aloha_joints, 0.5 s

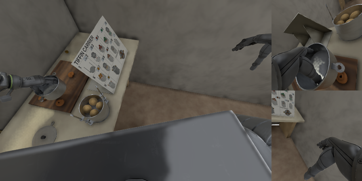R joints -65 63 93 126 90 -80 9, 320 -464 338, 0 0 -100, 100 0 0, 81, tips 13 -11 103, 18 89 104, 3 90 105, -11 90 102, -24 88 86. L joints 74 84 -93 93 123 -50 -67, 442 409 137, 0 0 -100, -54 84 0, 81, tips 1 1 104, 18 -104 97, 3 -106 102, -8 -33 55, -18 -33 50. Torso joints 766. Base. Camera 110 -9 617, 45 -8 -89, -17 -98 0
[1.293, 1.474, -1.627, 1.629, 2.146, -0.876, -1.161, 1.00, 0.001, 0.001, 0.104, 0.018, -0.104, 0.097, 0.003, -0.106, 0.102, -0.008, -0.033, 0.055, -0.018, -0.033, 0.050, -1.136, 1.094, 1.620, 2.208, 1.567, -1.403, 0.163, 1.00, 0.013, -0.011, 0.103, 0.018, 0.089, 0.104, 0.003, 0.090, 0.105, -0.011, 0.090, 0.102, -0.024, 0.088, 0.086, 0.766, 0.000, 0.000, 0.000]

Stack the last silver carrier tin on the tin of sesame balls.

[1.294, 1.471, -1.626, 1.627, 2.145, -0.877, -1.158, 1.00, 0.001, 0.027, 0.092, 0.022, -0.115, 0.088, 0.001, -0.119, 0.094, -0.008, -0.033, 0.055, -0.018, -0.033, 0.050, -1.136, 1.097, 1.617, 2.204, 1.566, -1.401, 0.163, 1.00, 0.013, -0.011, 0.103, 0.018, 0.089, 0.104, 0.003, 0.090, 0.105, -0.011, 0.090, 0.102, -0.024, 0.088, 0.086, 0.767, -0.034, 0.010, 0.013]
